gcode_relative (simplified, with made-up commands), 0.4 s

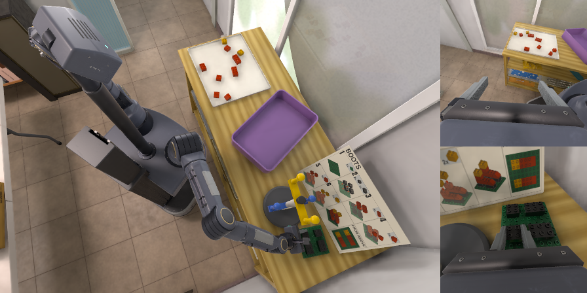R 70 -848 28, 55 -57 -61, -72 -70 0, 30. L 216 424 316, 71 -34 -62, -43 -90 0, 110. Base. Camera -153 -482 1156, 31 18 -94, 56 -83 2

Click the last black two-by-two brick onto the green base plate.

T1 G91 G1 X0.6 Y-1.6 Z4.0 A-0.3 B-0.5 C-0.1 S45.1
T2 G91 G1 X0.1 Y-1.1 Z0.4
